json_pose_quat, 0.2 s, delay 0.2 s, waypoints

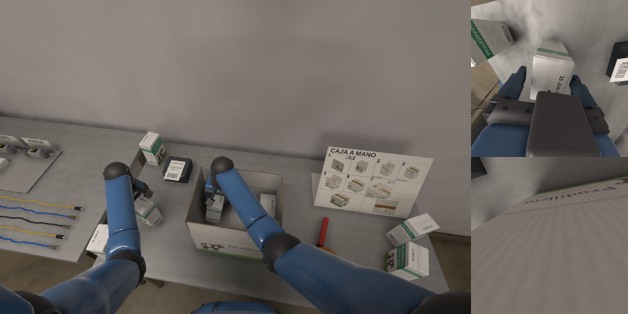R 535 77 166, 3 14 -99, -15 -98 -15, 63. L 515 392 152, 0 0 -100, 88 -48 0, 90. Base. Head 0 52. Camera 108 1 975, 62 0 -78, 0 -100 0
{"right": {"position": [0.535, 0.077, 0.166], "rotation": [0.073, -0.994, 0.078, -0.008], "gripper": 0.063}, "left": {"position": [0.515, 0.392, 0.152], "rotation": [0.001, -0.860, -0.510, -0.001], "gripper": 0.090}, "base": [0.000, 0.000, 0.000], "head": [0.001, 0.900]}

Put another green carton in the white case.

{"right": {"position": [0.536, 0.077, 0.163], "rotation": [0.076, -0.994, 0.078, -0.009], "gripper": 0.078}, "left": {"position": [0.514, 0.392, 0.152], "rotation": [0.000, -0.861, -0.508, -0.002], "gripper": 0.042}}
